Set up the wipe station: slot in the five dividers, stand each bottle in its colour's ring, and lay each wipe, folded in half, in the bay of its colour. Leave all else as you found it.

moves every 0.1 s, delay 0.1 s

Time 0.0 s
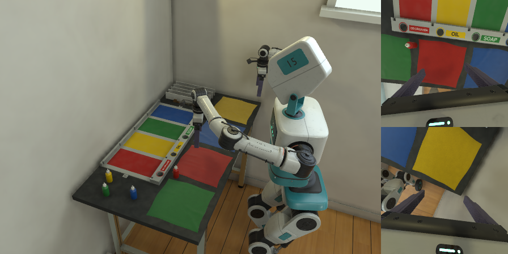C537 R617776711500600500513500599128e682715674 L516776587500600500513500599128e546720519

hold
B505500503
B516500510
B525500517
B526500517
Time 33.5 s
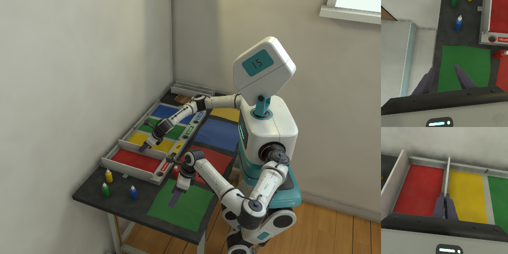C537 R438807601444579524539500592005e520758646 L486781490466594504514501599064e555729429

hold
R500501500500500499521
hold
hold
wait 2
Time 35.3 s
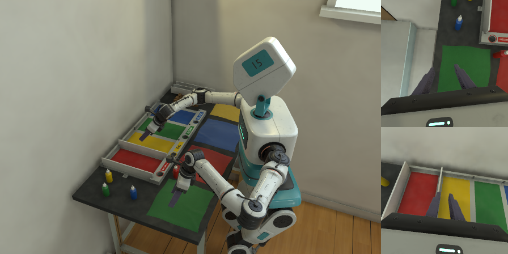C537 R444790613446581523539500592026e522750655 L486781490466594505515500599064e555729429

R518500542500500499500
R519500541
R518501541
R518501541
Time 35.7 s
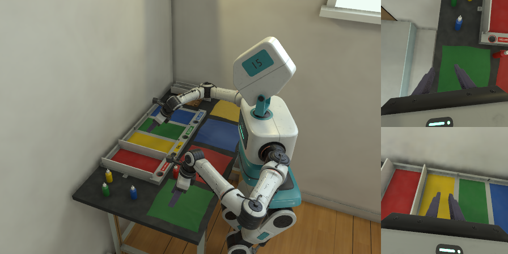C537 R452790632446581523539500592026e534751671 L486781490466594505515500599064e555729429

R518500541
R518500541e534491529
R518500542e536490527
R518500542e537490524
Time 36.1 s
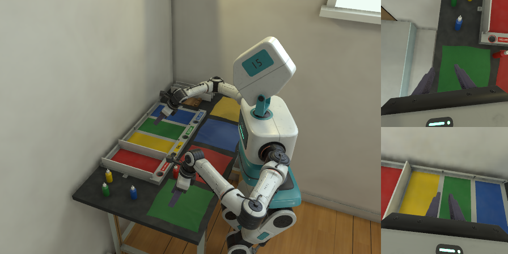C537 R459790648446581523539500592026e549747683 L486781490466594505515500599064e555729429

R518501541
R518500541
R519500541
R518500541
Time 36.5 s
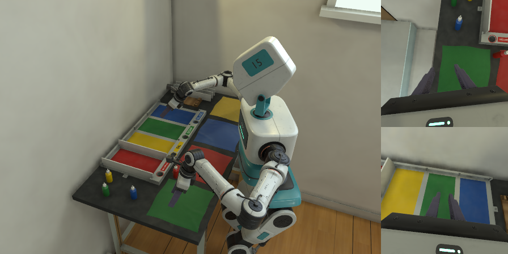C537 R468790666447581523539500592026e566742691 L486781490466594505515500599064e555729429

R518500541
R518500541
R518500541
R518500541
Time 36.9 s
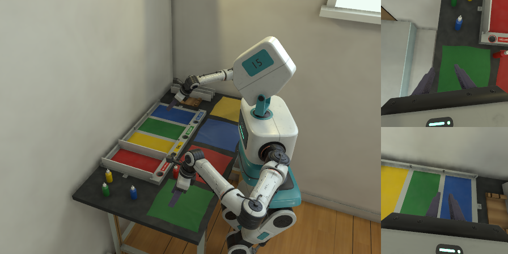C537 R477790686447581523539500592026e582735695 L486781490466594505514500599064e555729429

R519500541
R519500542
R518500541e524490498
R518500541e522494498
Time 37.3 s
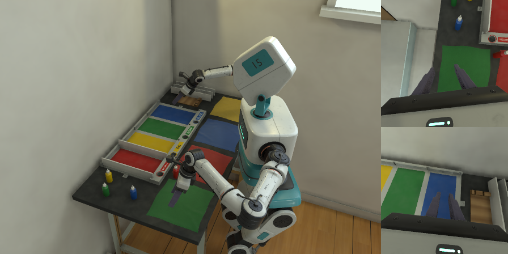C537 R485790705447581523539500592026e595729694 L486781490466594505514500599064e555729429

R518500541
R518500542
R519501541
R519500541
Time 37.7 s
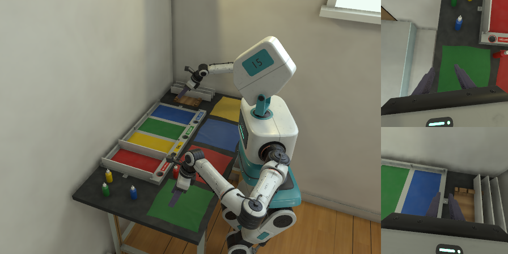C537 R494790723447582523539500592026e602726693 L486781490466594504514500599064e555729429

R518500541
R518500541
R518500541
R518501541
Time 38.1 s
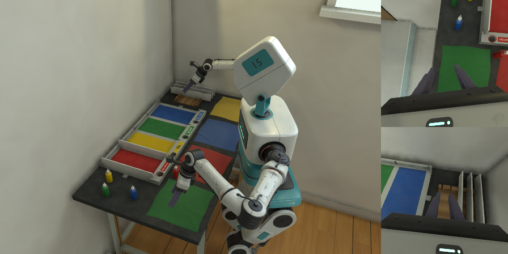C537 R501790739447581523539500592026e605726692 L486781490466594505514500599064e555729429

R517505538
R512514526
R505520513
R501517505
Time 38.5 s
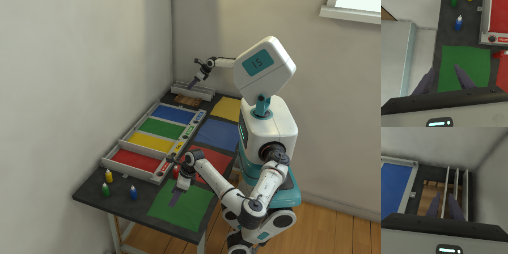C537 R506796751447581523539500592026e603728693 L486781490466594505514500599064e555729429

R500511501
R501505500
hold
hold
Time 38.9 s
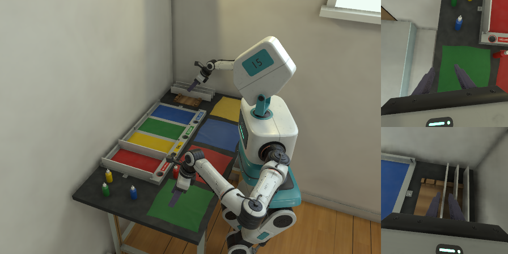C537 R507798751447581523539500592026e603728693 L486781490466594504514500599064e555729429

hold
R500505499
R500510499
R499516499
R499519500
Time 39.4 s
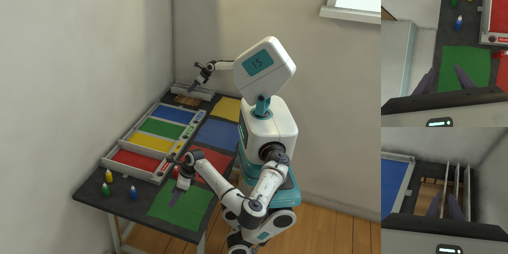C537 R506802751447581523539500592026e602729693 L486781490466594504514500599064e555729429

R500515500
R500509500
R500504500
hold
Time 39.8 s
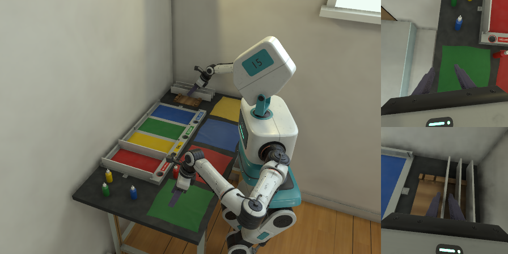C537 R506807751447581523539500592026e601730694 L486781490466594504514500599064e555729429

hold
R500500500500500500474
hold
hold
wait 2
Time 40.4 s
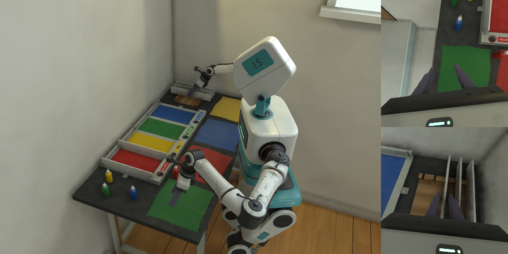C537 R506807751447581523539499592007e601730694 L486781490466594504514501599064e555729429

hold
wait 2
R500497499
R500493499
R500486500
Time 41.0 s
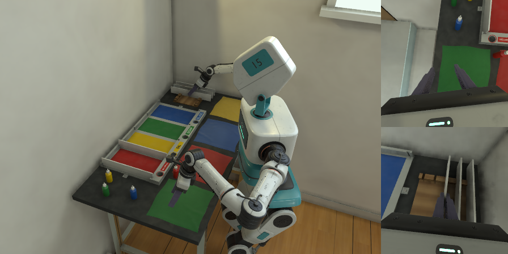C537 R506806750447581523539500592005e601729693 L486781490466594504514501599064e555729429

R500480500
R497475493
R493475484
R488484473e505499499
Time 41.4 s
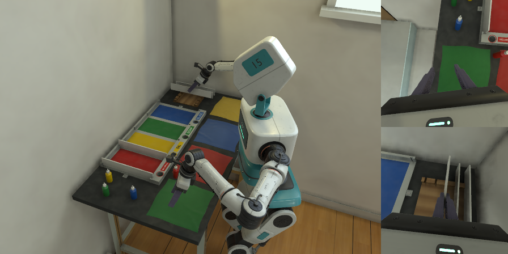C537 R505796747447582523539499592005e604727693 L486781490466594504514501599064e555729429

R483494464e501500500
R481499461499500500500
R482500460
R482501459
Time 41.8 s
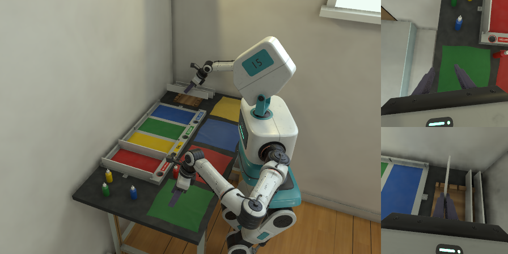C537 R498794733447582523540500592005e603727693 L486781490466594504514501599064e555729429

R482500459
R482500459
R482500460
R482500460499499499500
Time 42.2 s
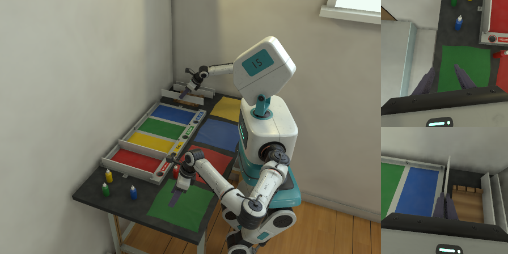C537 R489795713447582523540500592005e599728694 L486781490466594504514501599064e555729429

R482500460
R482500460
R482500460500500500500
R482500459
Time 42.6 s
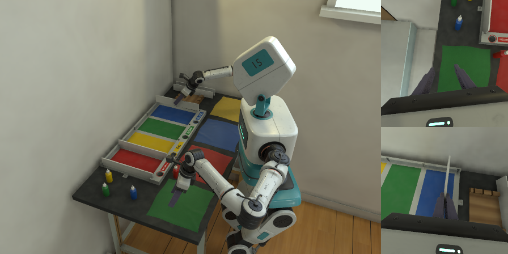C537 R482794697448582522539500592005e589732695 L486781490466594504514501599064e555729429

R482500460
R481500460
R482500460
R482499460500500499500
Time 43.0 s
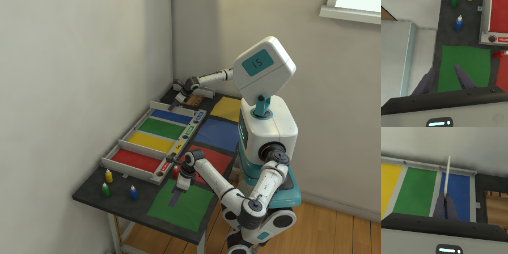C537 R472795677448582522539500592005e576739694 L486781490466594504514501599064e555729429

R482500460
R482500460
R482500460e465512486
R482499460e464509483
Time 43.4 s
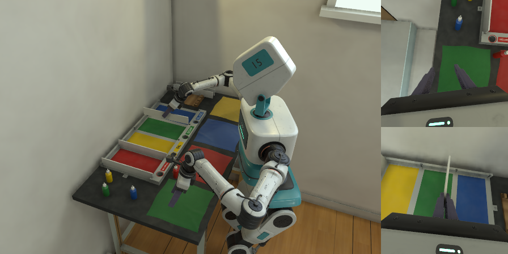C537 R464795659449583522539500592005e559746688 L486781490466594504514501599064e555729429

R482500460e465509481
R483501463e468509480
R485501467e472508480
R489505475499500500500e481507485
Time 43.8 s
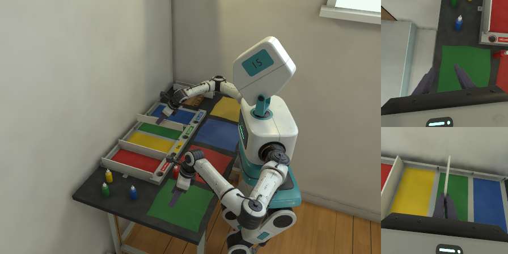C537 R457795645449583523539499592005e544750680 L486781490466594504514501599064e555729429

R494510484e489506490
R497511493e496504496
R499508498
R500504500
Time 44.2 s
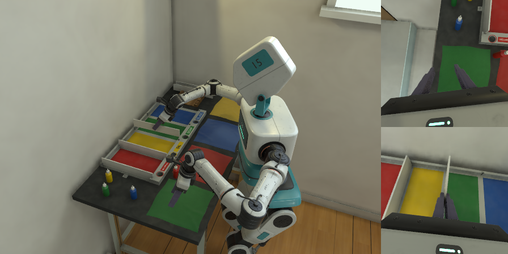C537 R454799639449583522539500592005e541752677 L486781490466594504515501599064e555729429

hold
hold
hold
R500501500
R500503499
